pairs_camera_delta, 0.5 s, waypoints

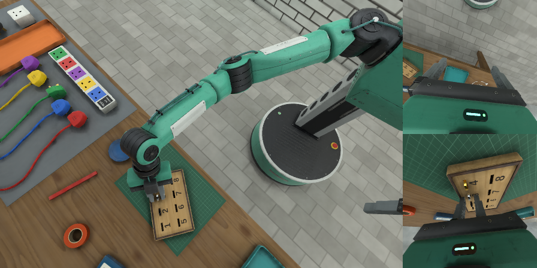R -134 188 580, 4 77 64, 97 -18 17, 22. L 397 184 383, -8 35 93, 83 54 -13, 110. Camera 660, 9 -36 -93

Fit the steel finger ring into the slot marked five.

R: position x=+1 y=-3 z=-6 rotation rx=+0.0 ry=+0.1 rz=+0.0 grip=-22 | L: position x=+0 y=+0 z=+0 rotation rx=+0.0 ry=-0.1 rz=+0.0
